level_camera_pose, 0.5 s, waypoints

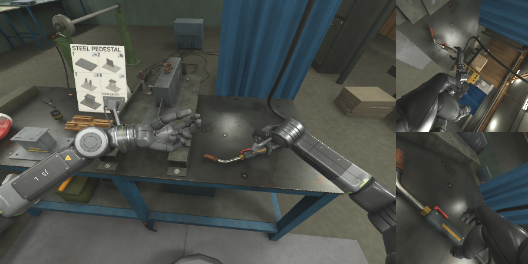R 283 548 472, 28 95 10, -34 0 94, 65, tips 15 7 125, 21 87 126, 4 87 126, -12 88 121, -28 90 109. L -16 255 308, 84 -54 2, -50 -78 -37, 26, tips 16 -26 125, 24 -67 125, 7 -67 126, -10 -40 66, -21 -39 60. Base. Head -8 42. Camera 610, 0 70 71, 100 0 0
R571637368528595510466500594065t500500500i500500500m500500500r500500500l500500500 L496564327584446502450422463026t500500500i500500500m500500500r500500500l500500500 B500500500 E500500

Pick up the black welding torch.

R571643368528595510466500594057t500504500i500496500m500495500r500495500l500496500 L496564327584446501450422463026
